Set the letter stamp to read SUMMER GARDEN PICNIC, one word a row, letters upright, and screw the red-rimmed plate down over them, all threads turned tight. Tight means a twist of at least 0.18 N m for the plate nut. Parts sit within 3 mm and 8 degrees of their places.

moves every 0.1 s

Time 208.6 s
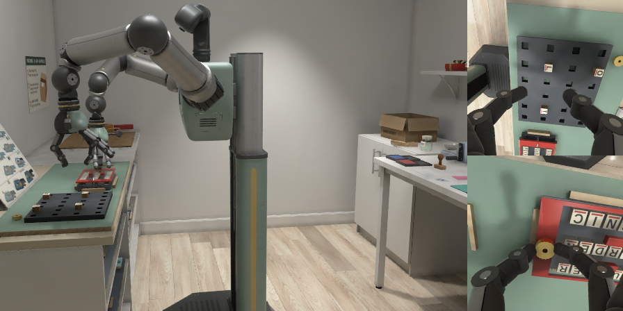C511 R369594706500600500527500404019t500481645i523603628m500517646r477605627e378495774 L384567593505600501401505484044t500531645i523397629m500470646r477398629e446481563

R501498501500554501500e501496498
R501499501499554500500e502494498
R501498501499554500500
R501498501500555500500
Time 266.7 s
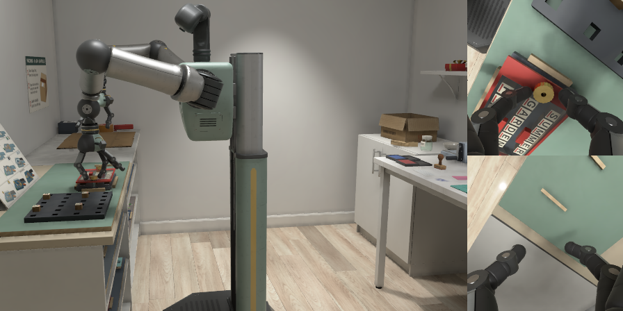C511 R354565775500600500438500422048t500467645i523603629m500532646r477603629e413484817 L375594662500600500429500429032t500526645i523397629m500476647r477398629e401494599

L502500499500447501500e500497502
L502500499500446500500
L501499500500446500500e499504499
L501499499500446500500e500498503
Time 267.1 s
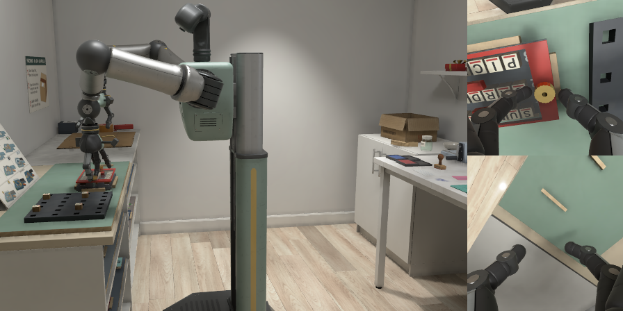C511 R354565776500600500438500422048t500467645i523603629m500532646r477603629e413484817 L375594662500600500502500400032t500526645i523397629m500476647r477398629e401494599

L501499499499447501500
L501499500499447501500e498504501
L501500500500447501500e500499499
L501500499500447501500e500498501
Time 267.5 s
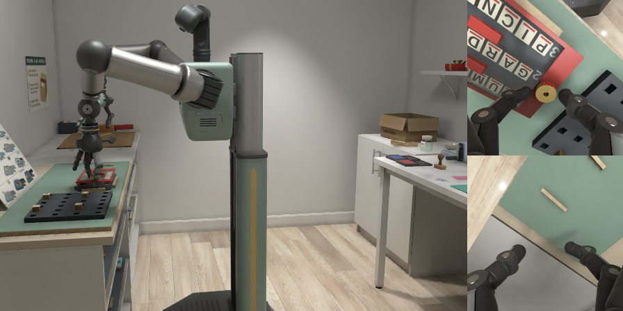C511 R354565776500600500438500422048t500467645i523603629m500532646r477603629e413484817 L375594662500600500572500431032t500526645i523397629m500476647r477398629e401494600

L502499499500447500500e500501499
L502499499500446500500
L501499499500449501500
L501500499500468501500
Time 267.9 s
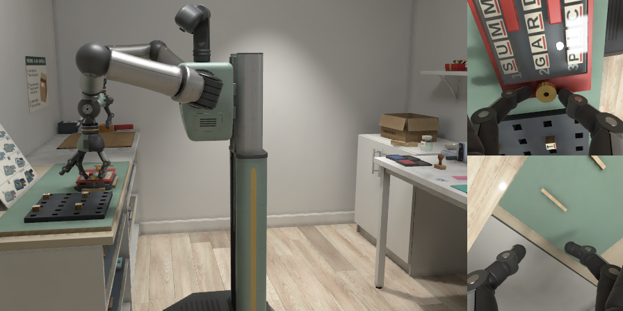C511 R354565776500600500438500422048t500467645i523603629m500532646r477603629e413484817 L375594662500600500600500499032t500526645i523397629m500476647r477398629e401496598

hold
hold
L501499500500500500500
hold
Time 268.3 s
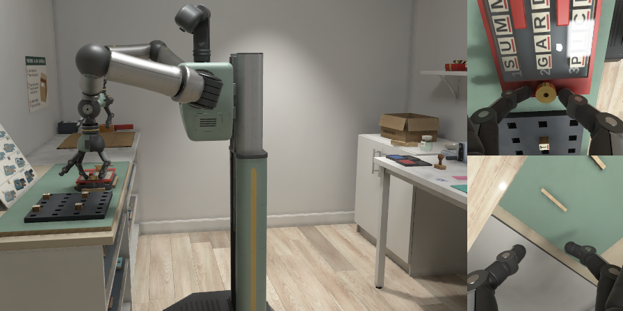C511 R354565776500600500438500422048t500467645i523603629m500532646r477603629e413484817 L375594662500600500600500503032t500526645i523397629m500476647r477398629e401497598

Lt500494500i500499499m500508500r500499499
L501499499m500512497
Lm500512497
Lt500496501m500513496
Lt500493500m500513495
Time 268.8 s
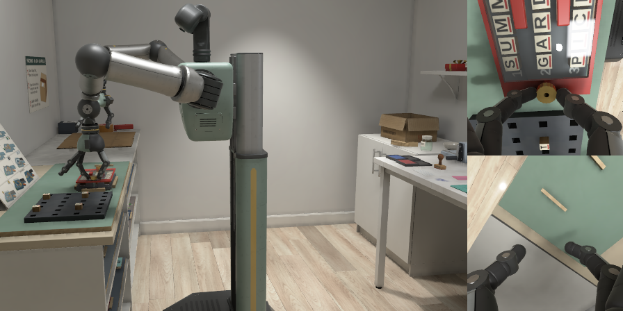C511 R354565776500600500438500422048t500467645i523603629m500532646r477603629e413484817 L375594662500600500600500502022t500522646i523397628m500483646r477397628e401497598

Lt500491499
Lt500488498
Lt500487496
Lt500486495
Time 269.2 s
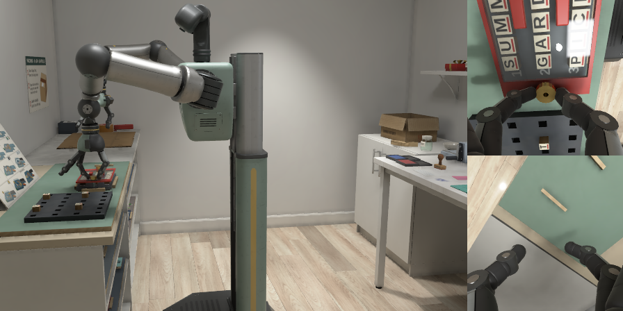C511 R354565776500600500438500422048t500467645i523603629m500532646r477603629e413484817 L375594662500600500600500502021t500520646i523396628m500482646r477397628e401497598

Lt500486494
hold
hold
hold
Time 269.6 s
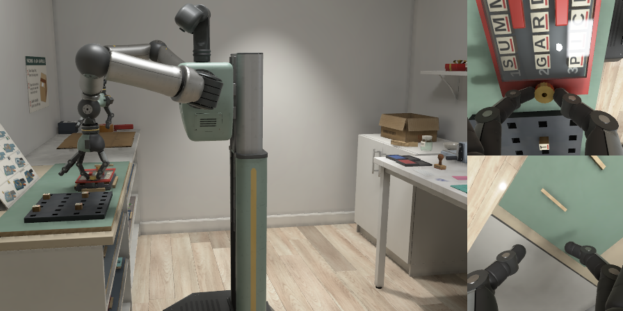C511 R354565776500600500438500422048t500467645i523603629m500532646r477603629e413484817 L375594662500600500600500502020t500519645i523396628m500481646r477397628e401497598

L501499499500522500500
L501499499500545500500e501491504
L501499499501554500500
L501499500501554499500e501490504
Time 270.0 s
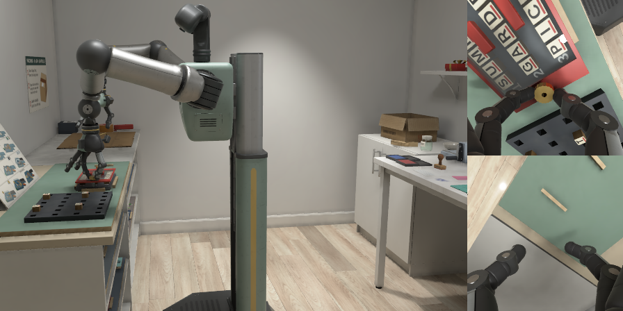C511 R354565776500600500438500422048t500467645i523603629m500532646r477603629e413484817 L375594662500600500582500443020t500518645i523396628m500481646r477397628e401494599

L501499500500554499500
L501499500500554500500
L501499499500554500500e502490505
L501499499500554499500
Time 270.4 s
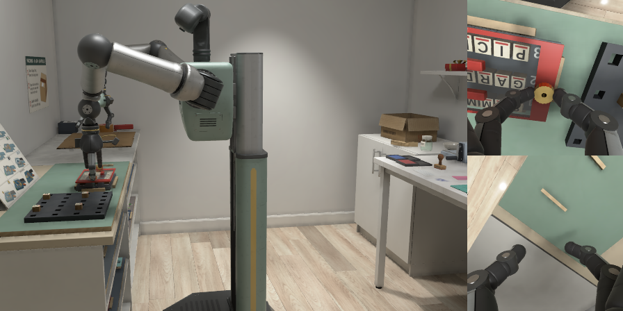C511 R354565776500600500438500422048t500467645i523603629m500532646r477603629e413484817 L375594662500600500515500401019t500518645i523396628m500481646r477397628e402490601

L501499499500554499500e502488506
L501499499501554499500
L501499499500554500500
L502499499500554500500e502489508
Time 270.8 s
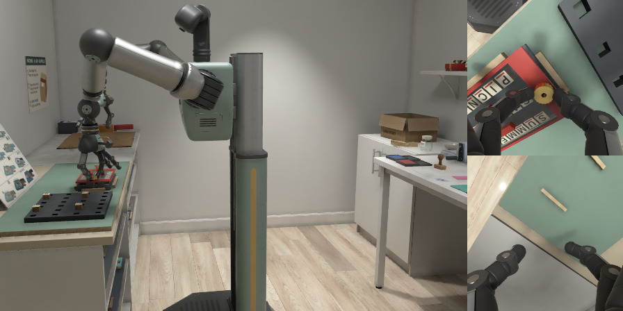C511 R354565776500600500438500422048t500467645i523603629m500532646r477603629e413484817 L375594662500600500439500421019t500518645i523396628m500481646r477397628e403485603

L502499499500554500500
L502499499500554499500
L501499499500554499500e502489508
L501499499501555500500
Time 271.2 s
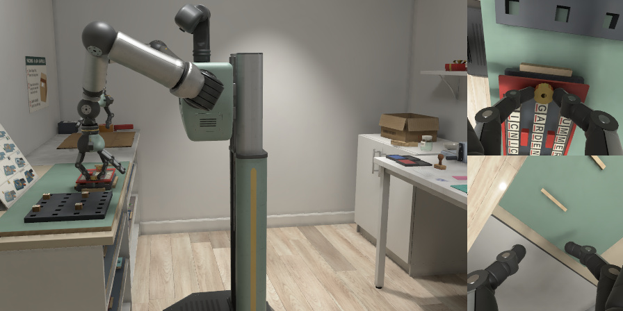C511 R354565776500600500438500422048t500467645i523603629m500532646r477603629e413484817 L375594662500600500401500490019t500518645i523396628m500481646r477397628e404480607

L502498499501555500500
L502499498500554500500
L501499498500554500500e500498502
L502499498500554500500
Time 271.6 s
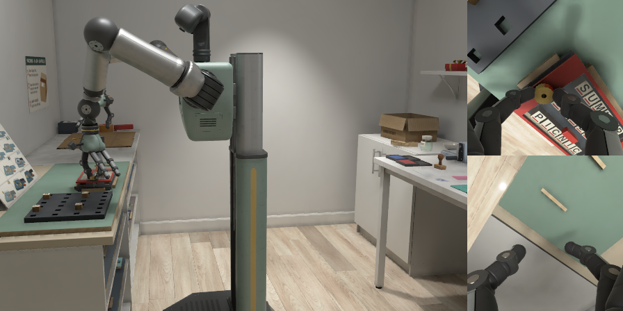C511 R354565776500600500438500422048t500467645i523603629m500532646r477603629e413484817 L375594662500600500424500566019t500518645i523396628m500481646r477397628e405477608

L502499498500554500500e499502500
L502499498500554499500
L501499498500554499500e498503500
L501499498500554500500e499503498
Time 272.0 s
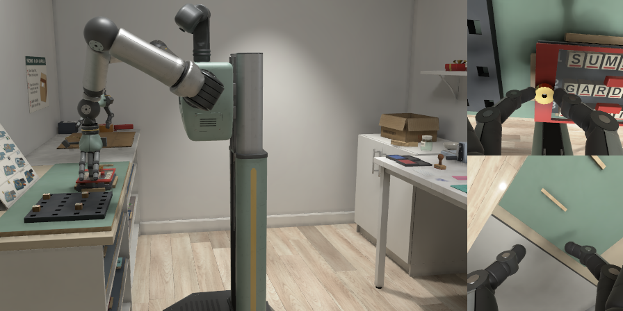C511 R354565776500600500438500422048t500467645i523603629m500532646r477603629e413484817 L375594662500600500495500600019t500518645i523396628m500482646r477397628e405477609

L501499497500554500500
L501499497500554500500e499501500
L501499497500553500500
L501499497500554500500
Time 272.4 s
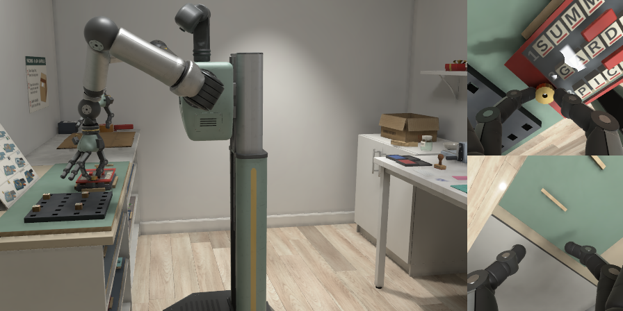C511 R354565776500600500438500422048t500467645i523603629m500532646r477603629e413483817 L375594662500600500569500572019t500519645i523396628m500482646r477397628e405477609

L501498497500554500500
L500498497500550499500
L500499497500531500500
L500499498500512500500
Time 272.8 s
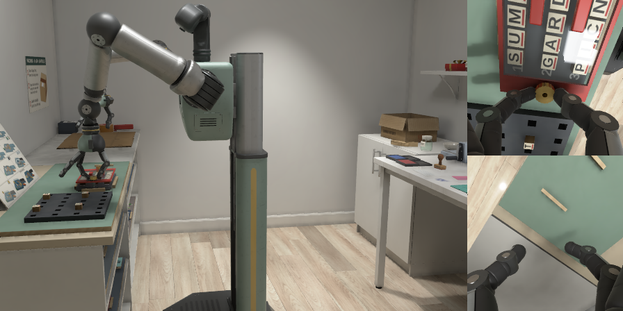C511 R354565776500600500438500422048t500467645i523603629m500532646r477603629e413484817 L375594662500600500598500522019t500519645i523396628m500482646r477397628e406474612

hold
hold
L500499498500497501500t500501500m500510496
L500499498500495501500t500501500m500503499
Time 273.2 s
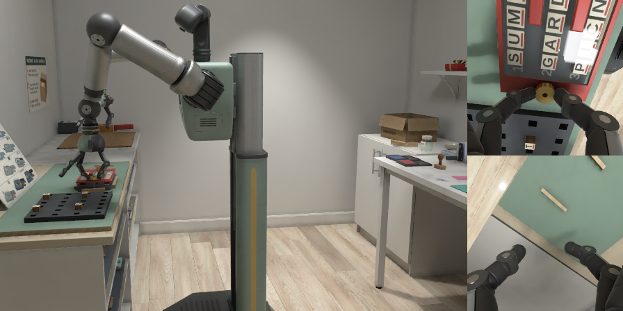C511 R354565776500600500438500422048t500467645i523603629m500532646r477603629e413484817 L375594662500600500597500523020t500520645i523396628m500483646r477397628e406474612

L500498498500494500500m500499500
L501499498500489500500
L501499499500473500500t500499499m500498500
L501499499500456501500t500500499
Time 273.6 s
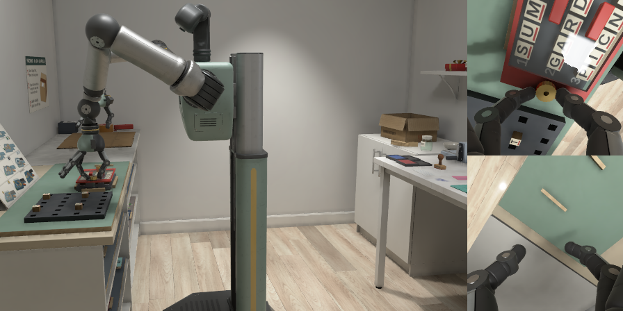C511 R354565775500600500438500422048t500467645i523603629m500532646r477603629e413484817 L375594662500600500586500551024t500522645i523396628m500480646r477397628e405475610

L501499500500448501500t500502499m500497500
L501500500500447501500t500505499m500495500e497510494
L500500500500447500500t500505500i500501501m500496501r500500501
L501499500500446500500t500503500
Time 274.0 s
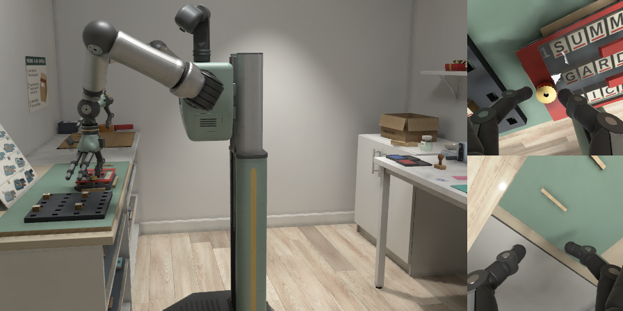C511 R354565776500600500438500422048t500467645i523603629m500532646r477603629e413484817 L375594662500600500524500597032t500526644i523397628m500476646r477396628e404480607

L502499499500446501500r500501501
L502499499499447501500
L501500500500447500500r500499499e497508497
L501500500500447500500
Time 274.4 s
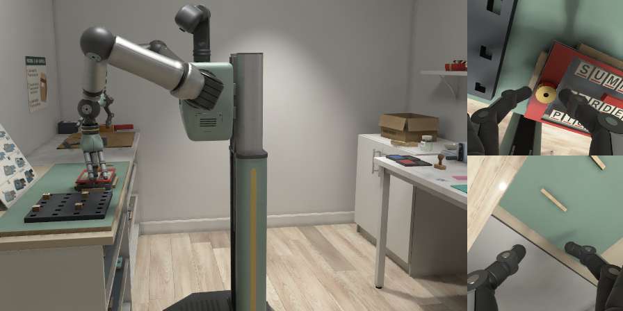C511 R354565775500600500438500422048t500467645i523603629m500532646r477603629e413484817 L375594662500600500446500584033t500526644i523397629m500476647r477399631e403484604

L501499500500447501500
L501499499499447501500
L501499499500447500500
L501500499500446501500
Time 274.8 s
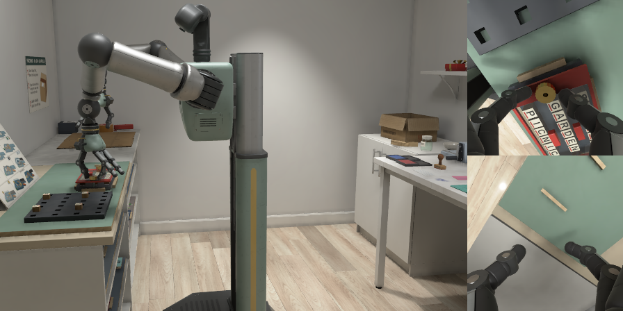C511 R354565776500600500438500422048t500467645i523603629m500532646r477603629e413484817 L375594662500600500402500520033t500526644i523397629m500476647r477398630e402489601

L501500499500446501500e498509497
L501499500500447500500
L501499500500447500500
L501500499500447500500
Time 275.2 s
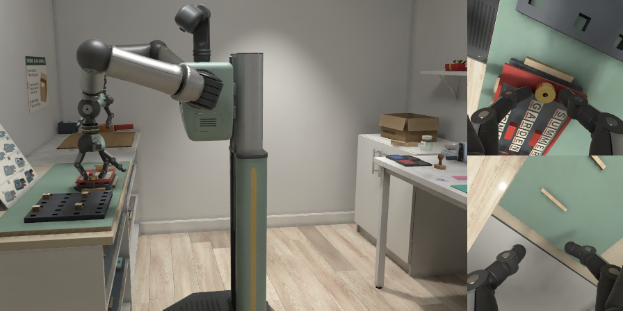C511 R354565776500600500438500422048t500467645i523603629m500532646r477603629e413484817 L375594662500600500417500444033t500526644i523397629m500476647r477398630e401493599

L501499499499446501500e499501501
L501499499499447501500e500494504
L501499500500446500500
L502500500500447500500e499503499
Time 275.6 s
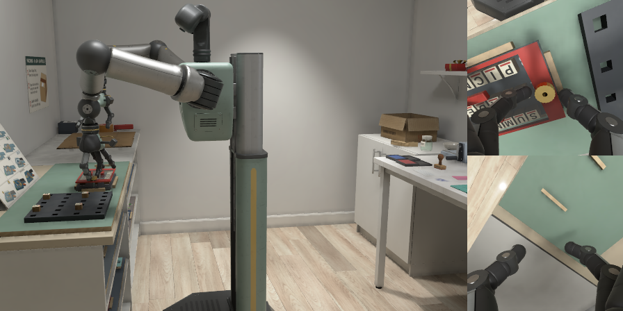C511 R354565776500600499438500422048t500467645i523603629m500532646r477603629e413484817 L375594662500600500483500401033t500526644i523397629m500476647r477398630e401494599

L501500499500446501500e500496502
L501499499500447501500
L502499499500446500500e499505498
L501499499500447500500e500498502
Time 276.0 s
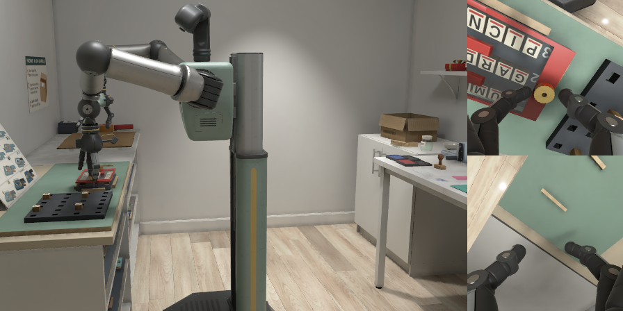C511 R354565776500600500438500422048t500467645i523603629m500532646r477603629e413484817 L375594662500600500558500419033t500526644i523397629m500476647r477398630e401495599

L501499500500446501500e500496503
L501499500500446501500
L501500499500447501500
L501500499500450500500
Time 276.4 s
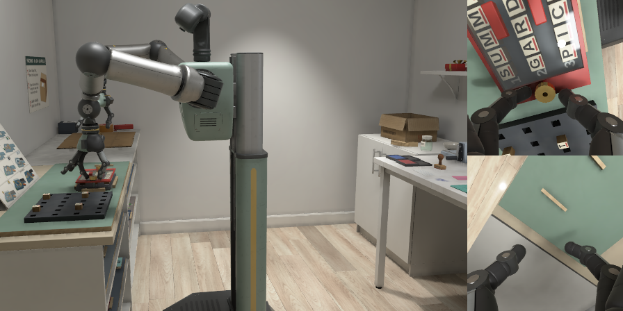C511 R354565776500600500438500422048t500467645i523603629m500532646r477603629e413484817 L375594662500600500599500485033t500526644i523397629m500476647r477398630e401496598

L501499500500469500500e498513496
hold
hold
L501499499500500500500
Lt500494500i500499499m500508500r500496496
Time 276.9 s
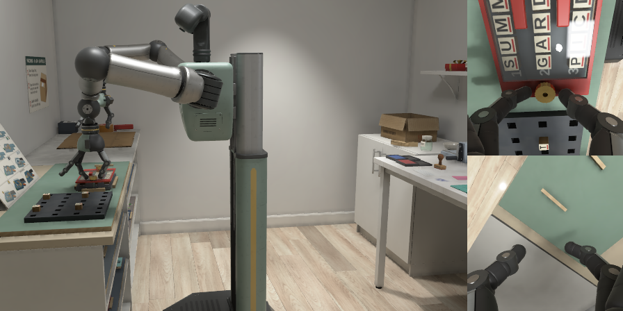C511 R354565776500600500438500422048t500467645i523603629m500532646r477603629e413484817 L375594662500600500600500503033t500526644i523397629m500476647r477398630e400499598

Lm500512497
Lm500512497
Lm500513495
Lt500496501m500513495
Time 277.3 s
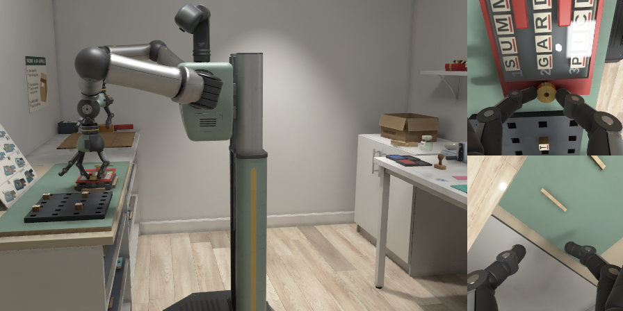C511 R354565776500600500438500422048t500467645i523603629m500532646r477603629e413484817 L375594662500600500600500503021t500522645i523397628m500484646r477397629e400499598

Lt500494501
Lt500492500
Lt500490498
Lt500488496
Lt500488495
hold
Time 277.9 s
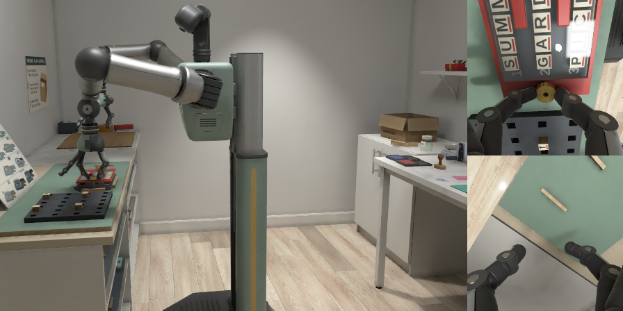C511 R354565776500600500438500422048t500467645i523603629m500532646r477603629e413484817 L375594662500600500600500503019t500520646i523396628m500483646r477397629e400499598

hold
hold
L501499499500523500500e502485504
L501499499500546500500
L501499499500555500500e502485506
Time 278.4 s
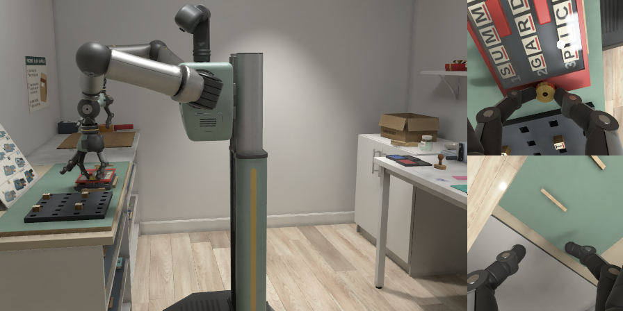C511 R354565776500600500438500422048t500467645i523603629m500532646r477603629e413484817 L375594662500600500596500471019t500519645i523396628m500482646r477397629e401495599

L502499499500556500500
L502499499501556500500e502489505
L501499499501556499500
L501499499500557499500
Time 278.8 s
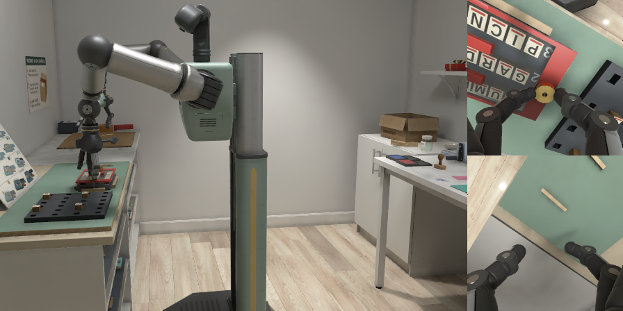C511 R354565775500600500438500422048t500467645i523603629m500532646r477603629e413484817 L375594662500600500542500409019t500519645i523396628m500482646r477397628e402490601

L501499499500555500500
L501499499500556500500
L501499499500556499500
L501499499500556499500
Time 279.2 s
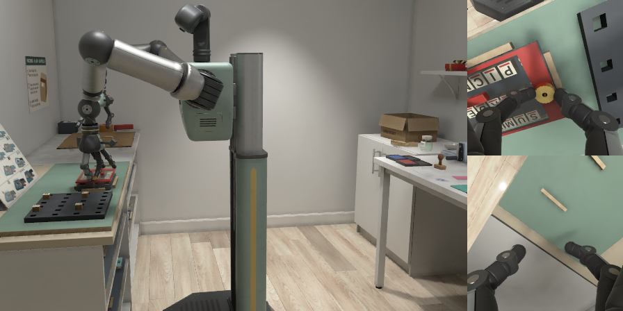C511 R354565776500600500438500422048t500467645i523603629m500532646r477603629e413484817 L375594662500600500461500408019t500519645i523396628m500482646r477396628e402487602

L501499499500556500500e502489506
L502499498500556500500
L502499498500555500500e502489508
L501499499501556499500
